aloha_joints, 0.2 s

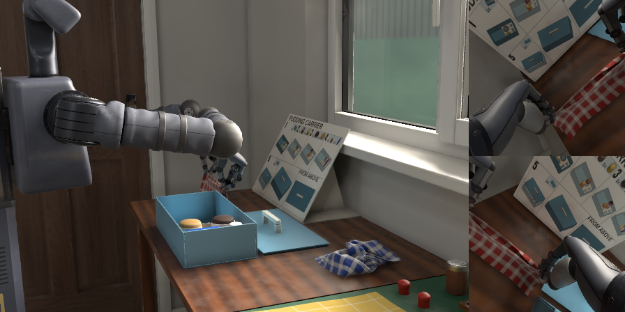R joints 78 18 -84 90 54 -86 79, 568 -10 85, -20 5 -98, 97 -12 -21, 0, tips 15 32 123, 23 42 123, 6 42 123, -10 42 56, -22 41 51. L joints 62 36 -55 83 60 -79 15, 621 190 85, -21 5 -98, -90 39 21, 0, tips 16 -31 123, 24 -43 123, 5 -41 122, -10 -43 56, -22 -41 51. Torso joints 612. Base. Camera -296 -1490 508, 51 84 -19, 85 -52 -3
[1.082, 0.621, -0.958, 1.448, 1.052, -1.381, 0.258, 0.00, 0.016, -0.031, 0.123, 0.024, -0.043, 0.123, 0.005, -0.041, 0.122, -0.010, -0.043, 0.056, -0.022, -0.041, 0.051, 1.358, 0.316, -1.458, 1.567, 0.946, -1.499, 1.374, 0.00, 0.015, 0.032, 0.123, 0.023, 0.042, 0.123, 0.006, 0.042, 0.123, -0.010, 0.042, 0.056, -0.022, 0.041, 0.051, 0.612, 0.000, 0.000, 0.000]

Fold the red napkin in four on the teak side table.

[1.071, 0.554, -0.975, 1.318, 1.019, -1.307, 0.204, 0.00, 0.018, -0.053, 0.114, 0.019, -0.034, 0.118, 0.004, -0.034, 0.117, -0.010, -0.043, 0.056, -0.021, -0.041, 0.051, 1.319, 0.300, -1.474, 1.466, 0.910, -1.420, 1.321, 0.00, 0.018, 0.055, 0.114, 0.019, 0.034, 0.119, 0.004, 0.034, 0.118, -0.010, 0.042, 0.056, -0.022, 0.041, 0.051, 0.613, 0.000, 0.000, 0.000]
